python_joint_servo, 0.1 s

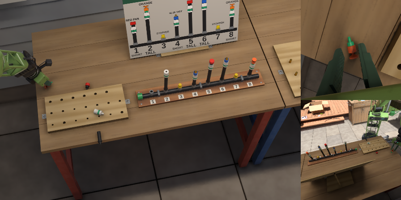R joints -17 49 97 -31 23 -112, 942 217 31, 29 -12 -95, -41 -91 -1, 27. Torso joints 641. Base. Camera 92 -615 1736, 47 18 -87, 33 -94 -1
arm.servo_j([-0.295, 0.856, 1.687, -0.540, 0.404, -1.946])
arm.gripper.move(0.027)
torso.move(0.641)
base.move(0.000, 0.000, 0.000)

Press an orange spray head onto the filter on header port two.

arm.servo_j([-0.295, 0.880, 1.689, -0.573, 0.381, -1.909])
arm.gripper.move(0.026)
